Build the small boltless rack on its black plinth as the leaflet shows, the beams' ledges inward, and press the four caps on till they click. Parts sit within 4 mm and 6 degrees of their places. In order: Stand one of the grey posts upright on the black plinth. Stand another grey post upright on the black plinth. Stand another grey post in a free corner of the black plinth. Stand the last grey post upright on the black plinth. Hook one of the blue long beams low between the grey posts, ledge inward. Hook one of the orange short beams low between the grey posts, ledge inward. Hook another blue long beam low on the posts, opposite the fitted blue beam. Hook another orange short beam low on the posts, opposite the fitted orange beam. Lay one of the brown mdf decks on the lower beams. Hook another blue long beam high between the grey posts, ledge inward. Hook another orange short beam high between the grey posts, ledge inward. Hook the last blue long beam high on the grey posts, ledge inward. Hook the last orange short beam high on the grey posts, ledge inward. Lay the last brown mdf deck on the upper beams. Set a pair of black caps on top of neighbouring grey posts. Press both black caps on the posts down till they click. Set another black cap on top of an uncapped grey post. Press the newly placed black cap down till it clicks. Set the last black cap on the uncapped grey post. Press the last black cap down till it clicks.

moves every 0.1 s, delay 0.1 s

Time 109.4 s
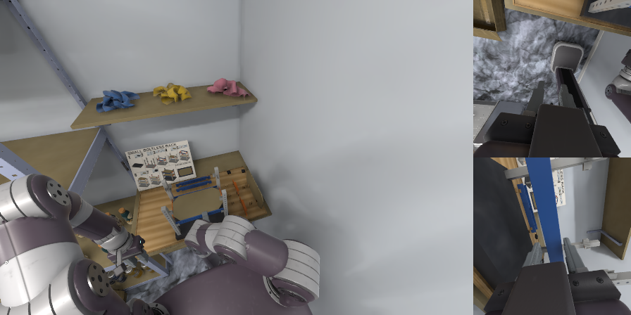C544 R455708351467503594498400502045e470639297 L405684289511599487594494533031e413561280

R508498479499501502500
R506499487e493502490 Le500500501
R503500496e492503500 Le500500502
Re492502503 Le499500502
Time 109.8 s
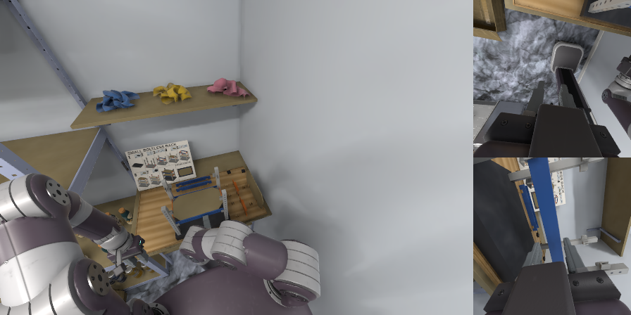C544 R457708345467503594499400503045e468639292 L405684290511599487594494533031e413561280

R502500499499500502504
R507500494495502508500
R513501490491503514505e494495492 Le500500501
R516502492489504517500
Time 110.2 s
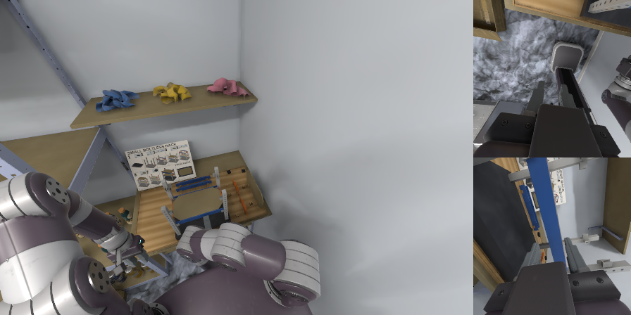C545 R459708343469506595507401508054e465638290 L405684289511599487594494533031e413560280

R518504496487504520507
R521505501483503524500
R526507504480502527508
R528508506477502530500
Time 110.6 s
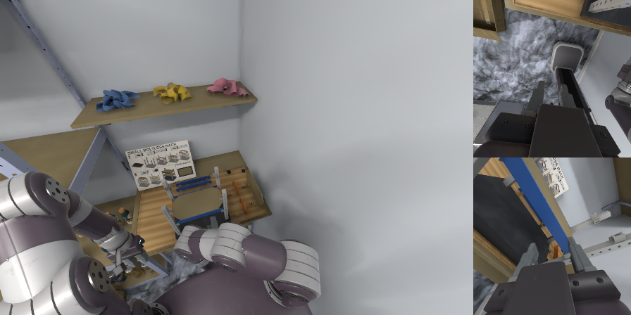C544 R466710343469517594538412529070e467635296 L405684290511599487594494533031e413560281

R528508507476502531506
R526506506479503528500
R523504505482504524505
R521502505484506520500
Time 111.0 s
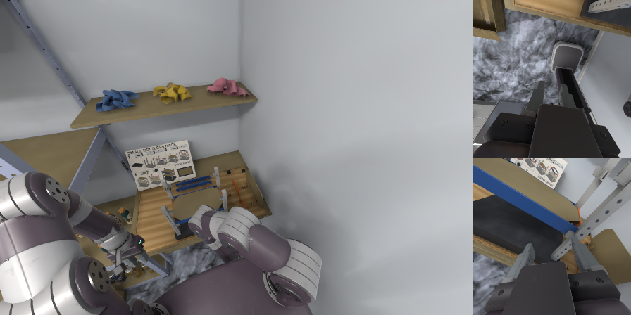C544 R476713345462531587567444549075e474633309 L405684289511599487594494533031e413560280

R521501504485509518508
R523500504484513519500
R527499505482516522506
R530498505479518524500
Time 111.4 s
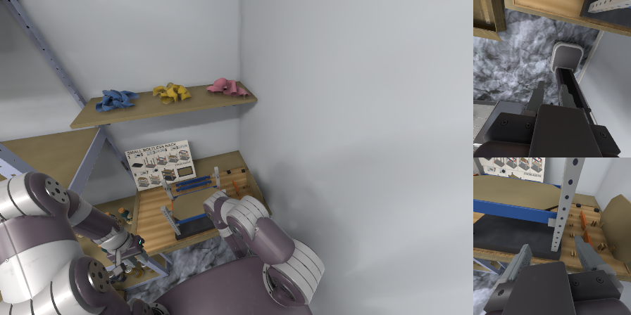C544 R485714347463541583585479548088e484630321 L405684289511599487594494533031e412560280

R531498505478520525500
R529497506478522525500e536479530
R527496507478523524500
R522496509479524523500
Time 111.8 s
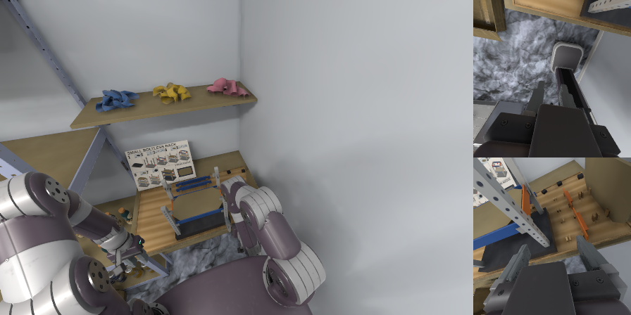C544 R497714350469555578595524521094e499623334 L405684289511599487594494533031e412561280

R518495511480525522500
R515495510482525520500
R512497508484524518500
R509500504486522515500
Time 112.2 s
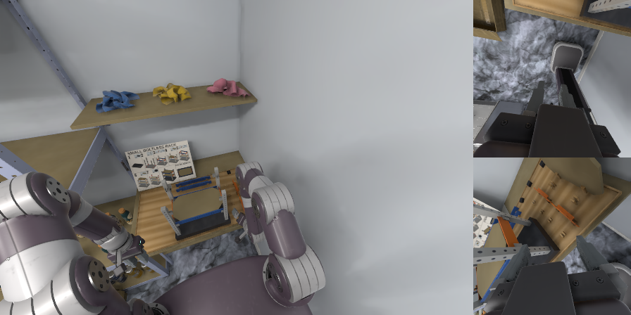C545 R506712355477570568578555471094e512608341 L405685289511599487594494533031e412561280

R508503499487519512500
R507506493486513506500
R507509487484508501500
R506511484481504497500
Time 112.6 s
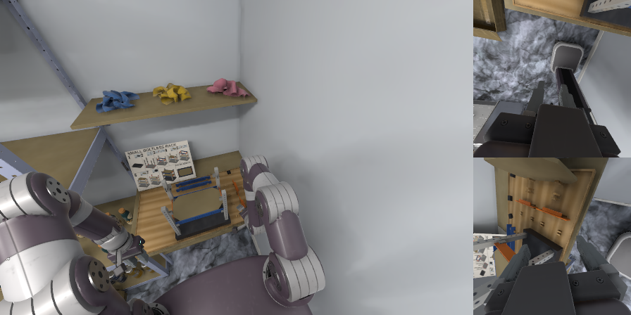C545 R509714355481578559560557444094e514604342 L405684289511599487594494533031e412561280

R506511482478501494500 L499499498
R506510482477500493500 L494499493
R506510482477500493500 L487499488
R506509481477499493500 L480499483
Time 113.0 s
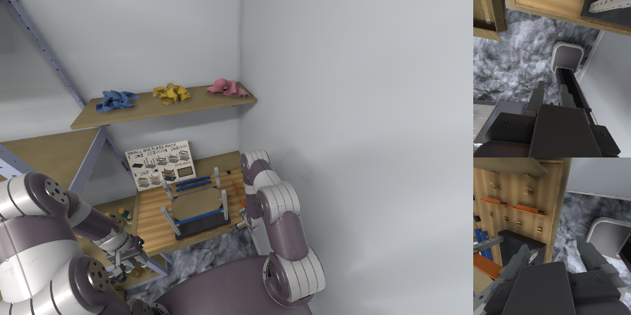C545 R511719348489594534561533428094e514598342 L403684288511599487594494533031e411561280

R506508481477499493500 L477500481
R505507483478500494500 L481500484
R504507484480500495500 L487499488
R507505488484500495500e498508513 L493499493e500502492
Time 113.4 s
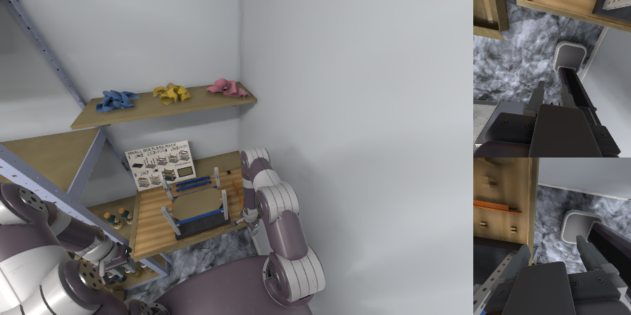C544 R514723340500600498563498422094e514597344 L395685281511599488594493533031e405561274

R506504491488500496500 L498499497
R503503490490500498500
R501503491491500499500
R502502492492500499500
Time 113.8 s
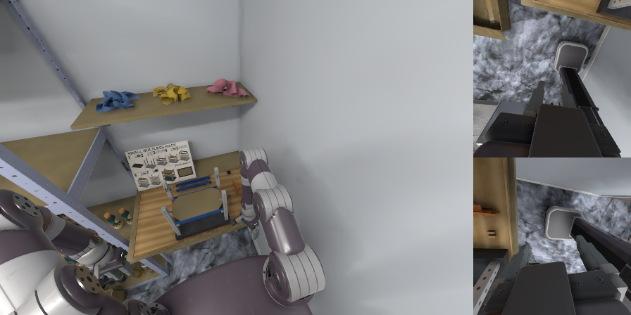C545 R515725335505598480562481424094e513600346 L393685280511599487594494533031e405562272

R503502493491500498500
R503502492490500497500
R503502494493500498500
hold
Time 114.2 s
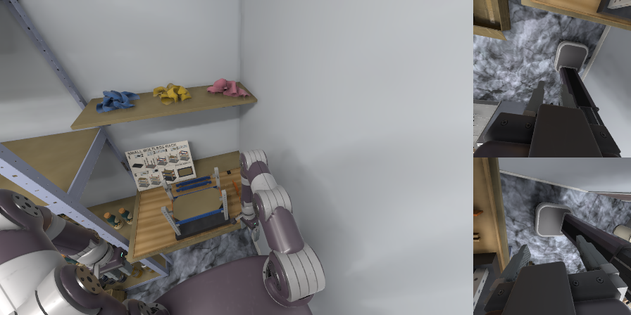C544 R516727333509594467561469428094e513604347 L393685280511599487594494533031e405562273

hold
hold
hold
L500499499
R500500499
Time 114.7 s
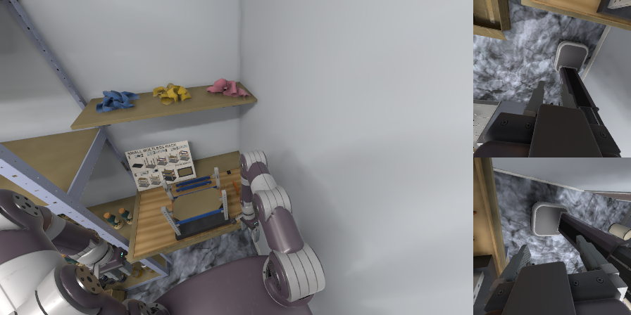C544 R516727332509594466561468428094e513604347 L393685280511599487594494533031e405562272

L500499498
hold
hold
hold
B503501497
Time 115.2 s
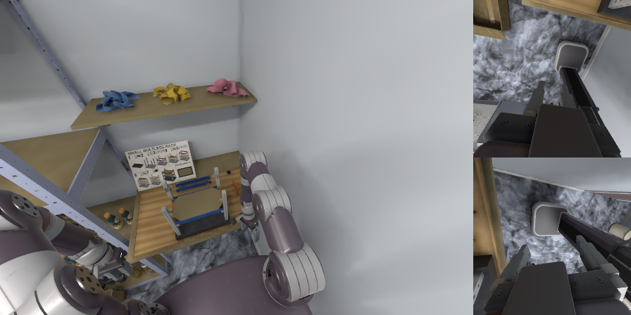C545 R516727332509594466561468428094e513604347 L393685279511599487594494533031e405562272

B512505488
L500500501 B524510477
B536514466
B546517458
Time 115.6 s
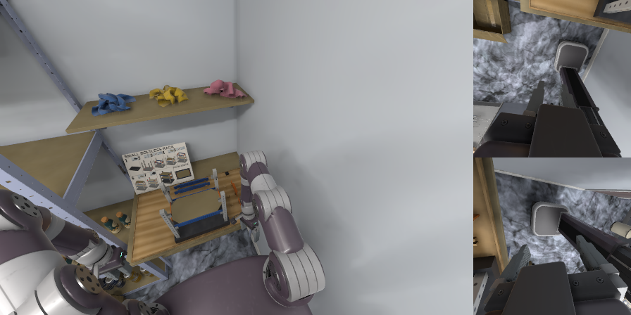C544 R515726334508594467562469428094e511604352 L392684281510599488594494533031e402562278

B553520451
B556521448
B556521447
B554520449
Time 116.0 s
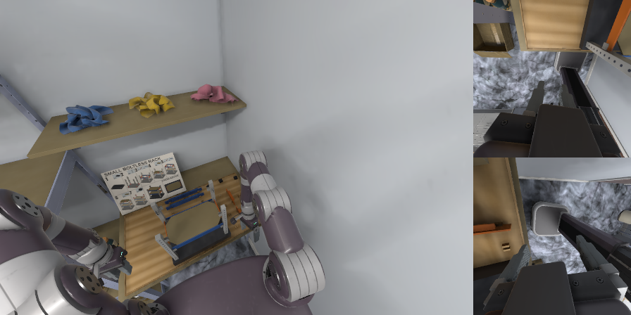C545 R517727332509594466561468428094e514604349 L393685280511599487594494533031e405562276

B549518453
B541516461
R502499498 B531512470
B520508481
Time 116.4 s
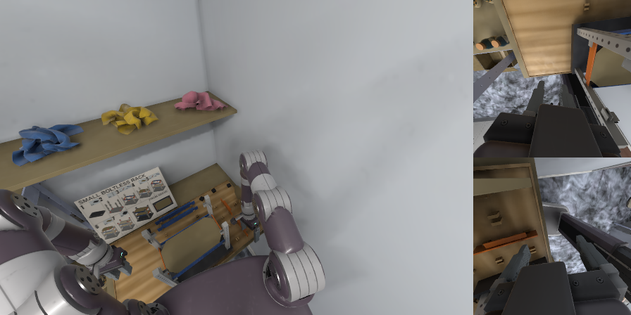C545 R517727331509594466561468428094e514604347 L393685279511599487594494533031e406562272

L503498496
hold
hold
hold
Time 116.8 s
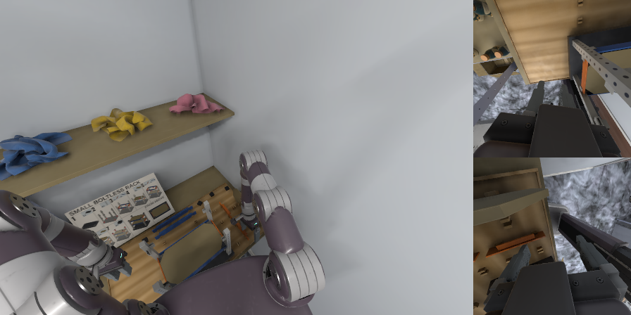C545 R517727331509594466561468428094e514604347 L393685279511599487594494533031e406562271

hold
hold
hold
hold
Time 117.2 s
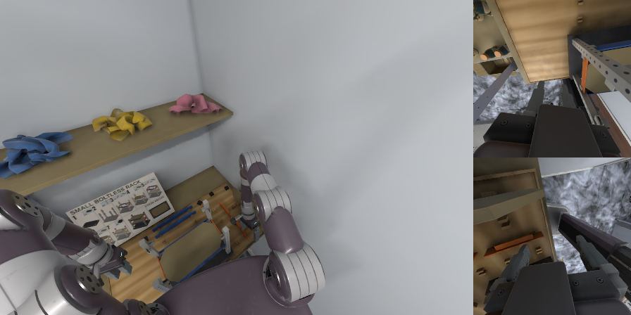C545 R516727332509594466561468428094e513604347 L393685280511599487594494533031e405562272

hold
R494498509502500501500 L499505509502505499500
R484497523504500501500 L495512524504511499500
R475496537506500502500 L492520539507517498500
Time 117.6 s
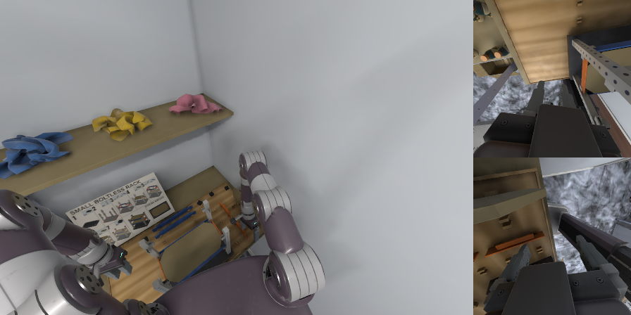C544 R514726336508594468562470427094e511604347 L392686283511599488596492528031e403565276

R469495547508500503500 L492525549509521497500
R466494551509500503500 L497528553510524496500
R465494551510500504500 L503528554510525497500
R466496549510500504500 L509528553511526497500
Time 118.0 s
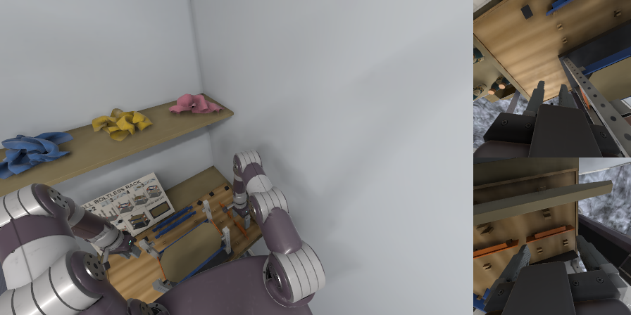C545 R500724354505598479563480424094e507603345 L390698303513599496599486496031e402578287

R467497549510500504500 L513528552511526498500
R471501544510500504500 L515529552511526499500
R475506537510500504500 L517529552511526500500
R483514524508500503500 L518529551511525500500
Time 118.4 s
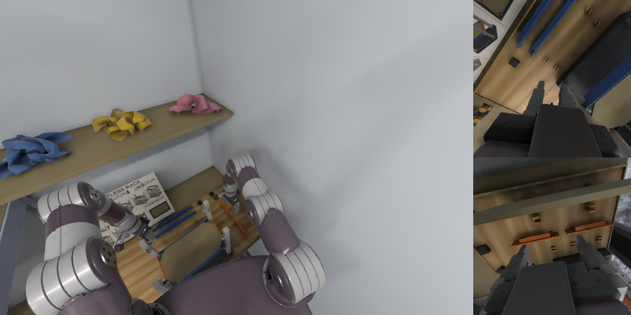C545 R486724374499600492563494423094e502610344 L395710325516599504590487458031e405593299

R491518513506500502500 L519530550511524500500
R497513504 L519533547512522500500
L518533542512520500500
L513530528509513500500
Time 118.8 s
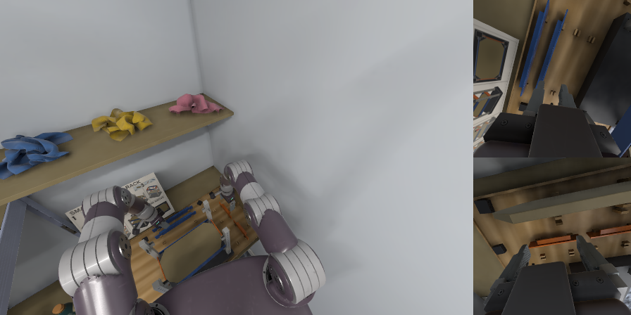C545 R482730379497600498563501423094e501616344 L402724346519598512570496429031e410611306

L509524515506506500500
L504513506
L502504501
hold
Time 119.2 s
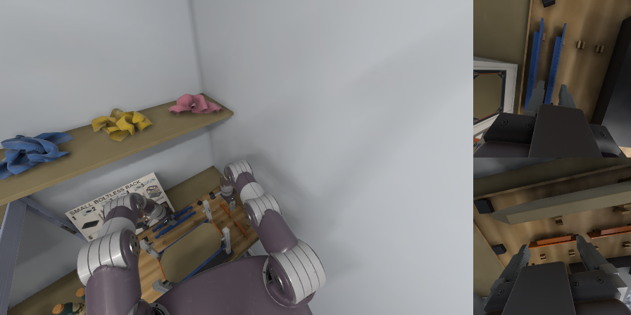C545 R482730379497600499563501423094e501615344 L405733352520597517563500423031e411619307

hold
hold
hold
hold
R501509499 L502507500
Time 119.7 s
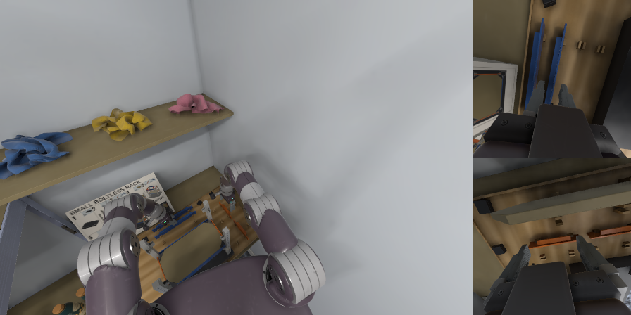C545 R482730379497600499563501423094e501616344 L405733352520597517564501423031e411619307

R502518498500500499500 L504516501
R501520498 L505520502
R500518499 L505517503
R501516499 L504516502
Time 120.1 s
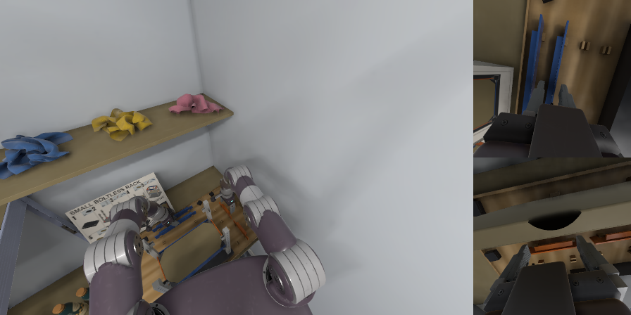C545 R482738379498600498563500423094e501624343 L406741353520597517563500423031e412627308

R501514498 L503513501500500501500
R501508498 L503508500
R500503499 L502502499500500500500
hold
